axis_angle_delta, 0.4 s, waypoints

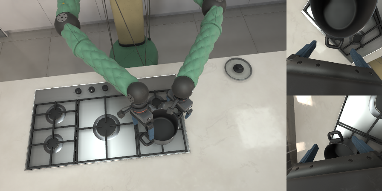R 1121 39 186, 44 2 -90, -75 -54 -38, 110. L 1026 214 163, 0 0 -100, -81 -59 0, 110. Camera 1399 56 1123, -43 0 -90, 10 99 -5

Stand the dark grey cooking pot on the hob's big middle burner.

right position: 4.1 0.2 -8.4; rotation: -0.44 0.87 0.21 0.3
left position: 0.0 0.3 -6.3; rotation: -0.12 0.96 -0.25 0.1
